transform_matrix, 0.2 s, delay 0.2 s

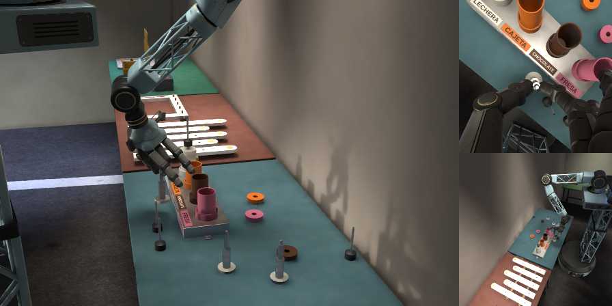R 409 213 944, 35 10 -93, 41 -91 5, 7, tips 0 -15 175, 30 106 170, 0 15 177, -30 105 171. Camera -91 -1154 1576, 44 81 -37, 88 -48 1
matrix: 0.845 0.405 0.349 0.409 0.394 -0.913 0.105 0.213 0.361 0.049 -0.931 0.944; gripper: 0.007; thumb: 0.000 -0.015 0.175; index: 0.030 0.106 0.170; middle: 0.000 0.015 0.177; ring: -0.030 0.105 0.171

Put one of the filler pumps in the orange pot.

matrix: 0.810 0.477 0.340 0.474 0.462 -0.877 0.131 0.249 0.361 0.051 -0.931 1.002; gripper: 0.000; thumb: 0.000 -0.003 0.170; index: 0.030 0.095 0.176; middle: 0.000 -0.004 0.169; ring: -0.030 0.097 0.175
